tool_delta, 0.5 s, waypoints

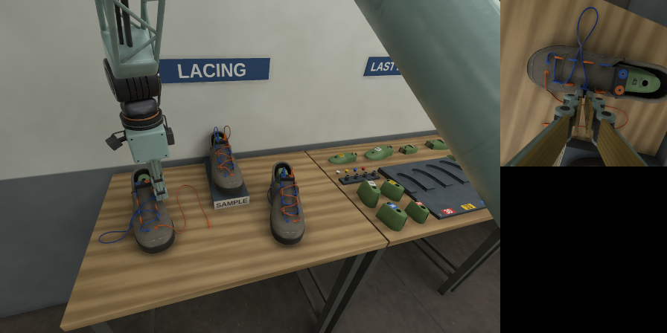R -254 459 522, -4 99 9, -43 -10 89, 5. Camera 585, 2 56 83, 100 -3 0

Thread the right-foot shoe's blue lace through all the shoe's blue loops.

R454498491500500503495
